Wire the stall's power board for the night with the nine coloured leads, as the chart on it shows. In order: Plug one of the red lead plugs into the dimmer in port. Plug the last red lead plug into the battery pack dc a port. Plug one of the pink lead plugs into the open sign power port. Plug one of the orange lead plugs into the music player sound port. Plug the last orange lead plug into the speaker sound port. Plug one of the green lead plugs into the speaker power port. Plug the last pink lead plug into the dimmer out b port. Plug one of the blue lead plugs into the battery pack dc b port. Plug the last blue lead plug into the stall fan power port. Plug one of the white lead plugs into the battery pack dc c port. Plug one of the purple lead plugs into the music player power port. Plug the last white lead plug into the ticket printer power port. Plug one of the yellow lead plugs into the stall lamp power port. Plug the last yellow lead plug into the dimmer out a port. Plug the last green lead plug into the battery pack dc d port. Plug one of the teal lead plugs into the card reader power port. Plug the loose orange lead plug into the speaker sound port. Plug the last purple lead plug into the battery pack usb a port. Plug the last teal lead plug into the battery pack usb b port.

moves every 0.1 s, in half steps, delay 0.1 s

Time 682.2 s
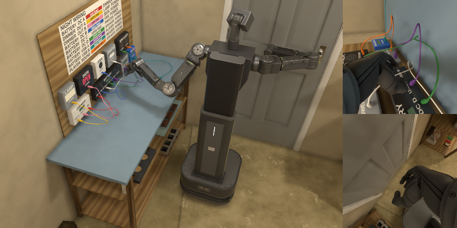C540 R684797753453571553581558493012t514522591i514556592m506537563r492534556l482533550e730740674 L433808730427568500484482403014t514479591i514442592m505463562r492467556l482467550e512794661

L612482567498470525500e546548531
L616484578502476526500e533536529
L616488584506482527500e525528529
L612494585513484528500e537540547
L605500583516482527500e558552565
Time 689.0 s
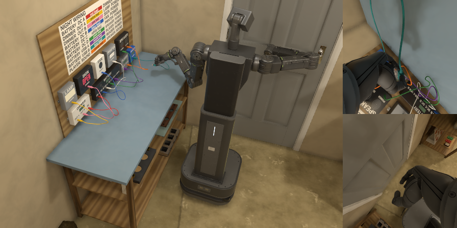C540 R684797753453571553581559493012t514522591i514556592m506537563r492534556l482533550e731740674 L480813774426531441543455422006t515474591i515449592m506462553r491465547l482464543e556813720

L445420494432502470500e521410645
L444426486430506465500e506400634
L440438473431510460500e495400614
L439452457433516458500e486408591
L435470439437522459500e483420570
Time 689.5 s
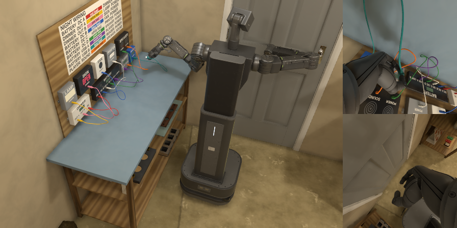C540 R684797753453571553581559493012t514522591i514556592m506537563r492534556l482533550e731740674 L468797771428515432526415454005t515474591i515449592m506462553r491464547l482464543e560795749

L431486421442530460500e485434551
L424498409447534467500e481450535
L416504400453538476500e471478515
L410510404464536488500e458504495
L407516415473532498500e445532474
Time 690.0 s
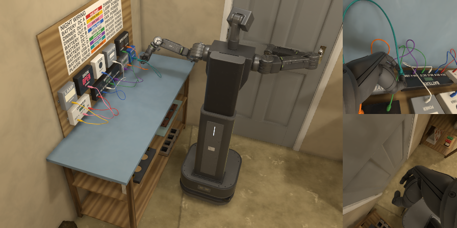C540 R684797753453571553581559493012t514522591i514556592m506537563r492534556l482533550e731740674 L452795755417508445497401490005t515473591i515449592m506462553r491464547l482464543e555782760

L407524435482524504500e438540463
L412534456492516508500
L421546479498510509500
L434558497
L446564508t503474483i506525482
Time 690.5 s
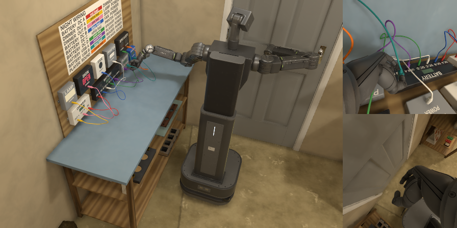C540 R684797753453571553581559493012t514522591i514556592m505537563r492534556l482533550e731740674 L433801745410500456499400500005t515474591i515449592m506462553r491464547l482464543e543788754

L458568514
L468568513
L476566514
L482556510t503474481i506526480
L488548509
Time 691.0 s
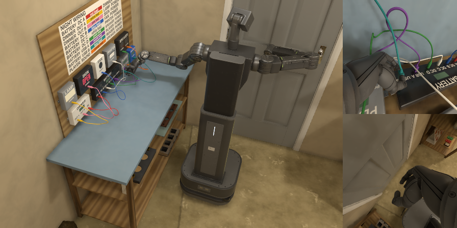C540 R684797753453571553581558493012t514522591i514556592m506537563r492534556l482533550e731740674 L425815748410500457500400500005t515473592i515449592m506462553r491464547l482464543e534791748

L493536506
L495526503
L498516500
hold
hold
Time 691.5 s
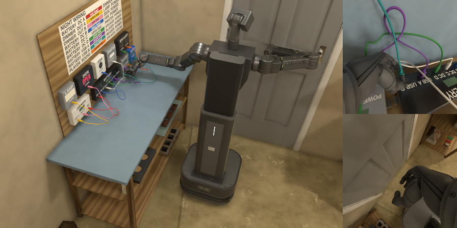C540 R684797753453571553581558493012t514522591i514556592m506537563r492534556l482533550e731740674 L424822750410500457500400500005t515473592i515449592m506462553r491464547l482464543e530792746

hold
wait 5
L499500494
L493500489498500500500
L486500483498502498500
L481500478497502497500
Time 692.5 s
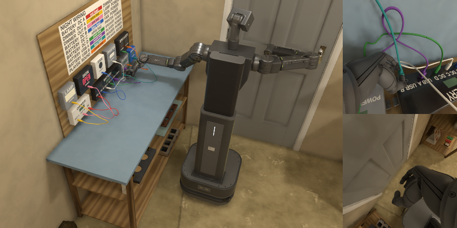C540 R684797753453571553581558493012t514522591i514556592m506537563r492534556l482533550e731740674 L423822749410500457500400500005t515473592i515449592m506462553r491464547l482464543e530792745

L483500477497502497500
L485500481
L487500489498500498500
L488498494
L489498498
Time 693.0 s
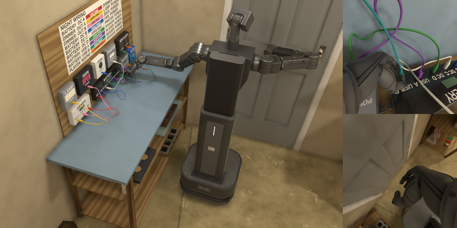C540 R684797753453571553581558493012t514522591i514556592m506537563r492534556l482533550e731740674 L420823746409501458498400502005t514473592i515449592m506462553r491464547l482464543e527792744

L492498500
L494496499502500500500
L496494499504500499500
L498498498500500500500
L498502498496500501500
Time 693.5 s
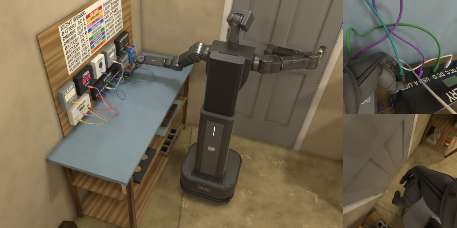C540 R683797753453571553581558493012t514522591i514556592m506537563r492534556l482533550e731740674 L418823746409502458498400501005t514473592i515448592m506462553r491464547l482464543e525791744

L496500499500500500500
L494498499506500499500
L492498500498500498500
L492498500488500501500
L492498500490502500500e490494500
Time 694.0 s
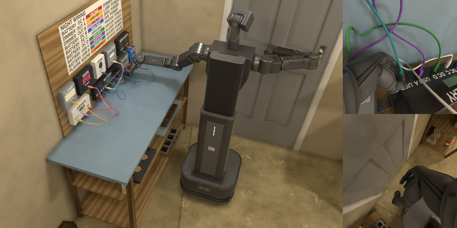C540 R684797753453571553581559493012t514522591i514556592m506537563r492534556l482533550e731740674 L418823746409501458497400503005t514473591i515448592m506462553r491464547l482464543e524791743

L494498499500502500500
hold
hold
hold
L490500500500500498500
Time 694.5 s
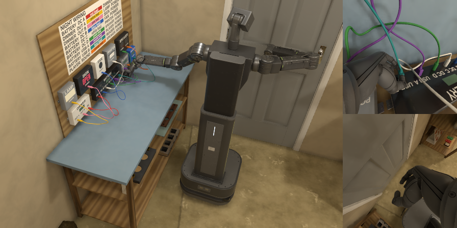C540 R684797753453571553581559493012t514522591i514556592m506537563r492534556l482533550e731740674 L417823746409501458497400504005t515473591i515448592m506462553r491464547l482464543e524790744

L486500503499500496500
L484500502499500494500
L482498502499500494500
L480500503493500497500
L480502503489500498500
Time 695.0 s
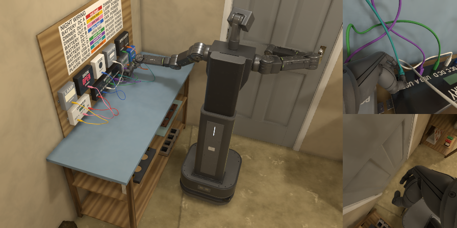C540 R684797753453571553581559493012t514522591i514556592m505537563r492534556l482533550e731740674 L416823747409503458494400505005t516473591i515448592m506462553r491464547l482464543e521789744

L480502501496500499500
L482500500503500497500
L485500499504502499500
L486500501500502500500
L489502498
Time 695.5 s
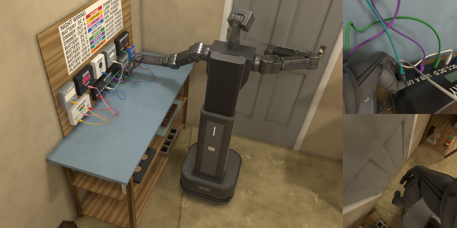C540 R684797753453571553581559493012t514522591i514556592m506537563r492534556l482533550e731740674 L415823747409503458494400507005t517473591i515448592m506462553r491464547l482464543e518787743

L493502497498500500500
L499500496500500502500
L501500496502500502500
L503500495504500501500
hold
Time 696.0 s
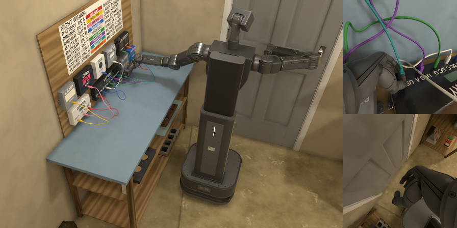C540 R684797753453571553581558493012t514522591i514556592m506537563r492534556l482533550e730740674 L415823747409502459495400507005t517473591i515449592m506462553r491464547l482464543e520788743

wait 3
Lt502477484i506523482m500500501l500501501
Lt500488493i503512492m500501504r500501502
Lt498503499i500496498m500502507r500501504l501503504
Lt497509499i498490499m500500505r500502507l501502506
Lt497510499i495488499m500500505r500501506
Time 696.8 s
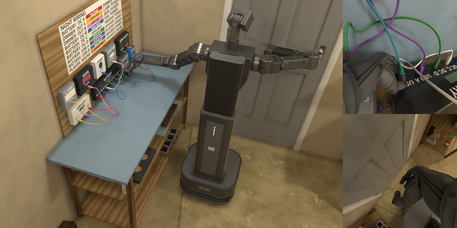C540 R683797753453571553581558493012t514522591i514556592m506537563r492534556l482533550e730740674 L415823747409502458495400506005t516474591i518449592m506463556r491465549l482466544e520789743

Lt498509500m500500504
Lt500503500i499497500
Lr500500501l500500501
Li500501500
hold
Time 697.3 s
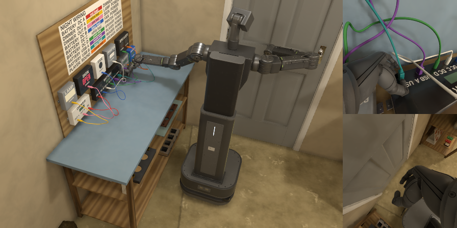C540 R683797753453571553581558493012t514522591i514556592m506537563r492534556l482533550e731740674 L415823747409502458495400506020t514484590i514437591m506464562r491466555l482467549e520789743

L502498500
L504498501
L509500504
L516500507
L523500509
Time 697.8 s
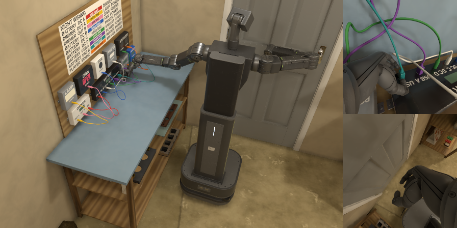C540 R683797753453571553581558493012t514522591i514556592m505537563r492534556l482533550e731740674 L416823747409502459495400506020t514483590i514438591m506464563r492466555l482467550e521789743

L530500514
L532494515
L534488515
L531478509
L528468504
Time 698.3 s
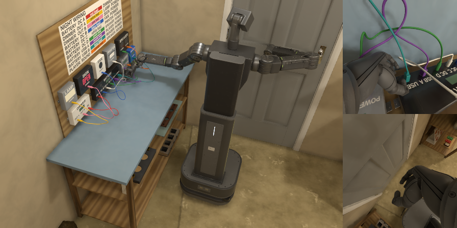C540 R683797753453571553581558493012t514522591i514556592m506537563r492534556l482533550e731740674 L421822750409503459495400506020t514483590i514438591m506464563r492466555l482467550e527790746

L522454497e530492522
L520444489e530488524
L521436485e530488524
L524432480e532490523
L532428476
